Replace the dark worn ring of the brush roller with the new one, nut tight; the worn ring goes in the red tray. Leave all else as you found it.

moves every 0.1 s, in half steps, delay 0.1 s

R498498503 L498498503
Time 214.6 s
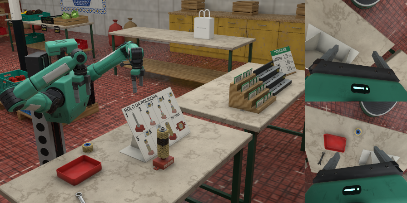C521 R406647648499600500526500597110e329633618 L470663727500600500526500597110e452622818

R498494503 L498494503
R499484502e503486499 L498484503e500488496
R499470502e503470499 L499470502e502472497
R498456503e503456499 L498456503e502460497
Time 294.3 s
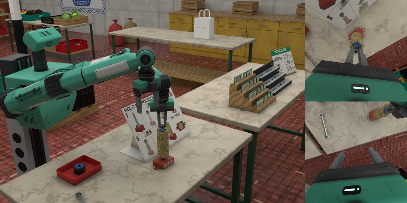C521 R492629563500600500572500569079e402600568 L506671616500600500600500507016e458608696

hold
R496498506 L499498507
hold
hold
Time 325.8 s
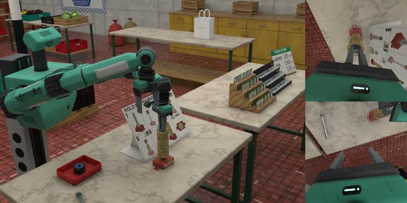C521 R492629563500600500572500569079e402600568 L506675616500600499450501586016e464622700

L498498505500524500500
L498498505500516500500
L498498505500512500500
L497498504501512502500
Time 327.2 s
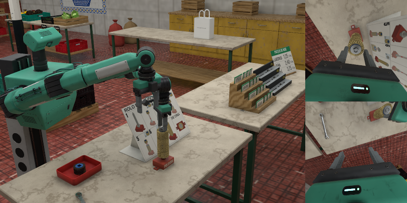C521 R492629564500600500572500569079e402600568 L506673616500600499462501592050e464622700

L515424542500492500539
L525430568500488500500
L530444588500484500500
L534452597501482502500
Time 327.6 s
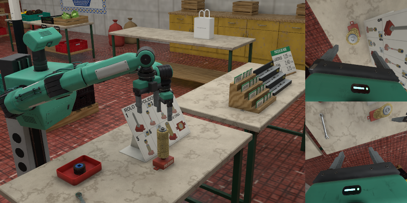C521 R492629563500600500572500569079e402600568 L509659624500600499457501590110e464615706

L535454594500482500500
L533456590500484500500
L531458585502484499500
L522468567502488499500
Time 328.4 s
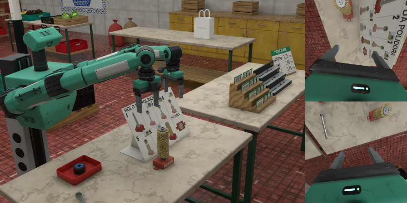C521 R492629564500600500572500569079e402600568 L521645654500600499441501580110e467608728

hold
hold
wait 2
L497498499
hold
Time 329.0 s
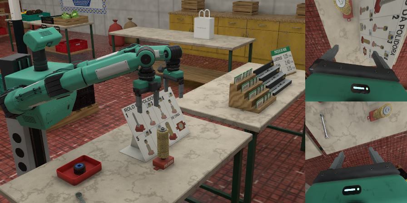C521 R492629564500600500572500569079e402600568 L521645654500600500441501581110e467608728

hold
hold
hold
hold
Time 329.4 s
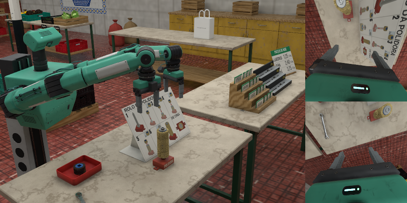C521 R492629564500600500572500569079e402600568 L521645653500600500441501581110e467608728

hold
hold
hold
hold
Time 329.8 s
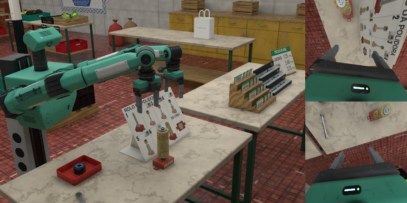C521 R492629564500600500572500569079e402600568 L521645653500600500441501581110e467608728

done
